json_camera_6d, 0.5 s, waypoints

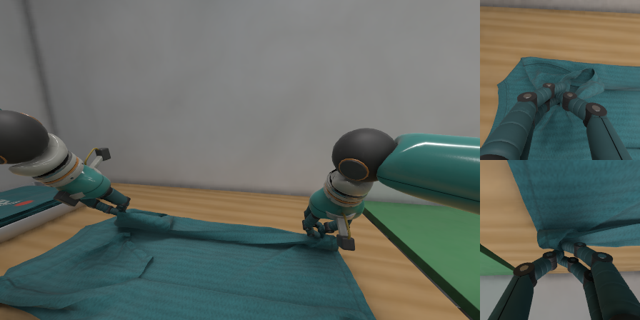R 188 160 393, 10 71 70, -99 -3 17, 0, tips 0 -2 145, 12 11 147, -12 1 146. L -290 114 414, 10 62 78, 98 5 -17, 0, tips 0 1 144, 12 2 146, -12 -6 148. Base. Head 22 12. Camera 297, 0 -98 -21
{"right": {"position": [0.188, 0.160, 0.393], "rotation": [-0.139, 0.706, -0.694, -0.985, -0.027, 0.169], "gripper": 0.000, "thumb": [0.000, -0.002, 0.145], "index": [0.012, 0.011, 0.147], "middle": [-0.012, 0.001, 0.146]}, "left": {"position": [-0.290, 0.114, 0.414], "rotation": [0.147, -0.784, 0.603, 0.984, 0.052, -0.171], "gripper": 0.000, "thumb": [0.000, 0.001, 0.144], "index": [0.012, 0.002, 0.146], "middle": [-0.012, -0.006, 0.148]}, "base": [0.000, 0.000, 0.000], "head": [0.385, 0.211]}

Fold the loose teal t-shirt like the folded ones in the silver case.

{"right": {"position": [0.186, 0.173, 0.384], "rotation": [-0.138, 0.707, -0.694, -0.985, -0.027, 0.169], "gripper": 0.000, "thumb": [0.000, 0.013, 0.137], "index": [0.012, -0.003, 0.141], "middle": [-0.012, -0.009, 0.141]}, "left": {"position": [-0.294, 0.149, 0.401], "rotation": [0.147, -0.790, 0.595, 0.984, 0.054, -0.171], "gripper": 0.000, "thumb": [0.000, -0.011, 0.138], "index": [0.012, 0.012, 0.140], "middle": [-0.012, 0.010, 0.140]}, "base": [0.000, 0.000, 0.000], "head": [0.385, 0.212]}
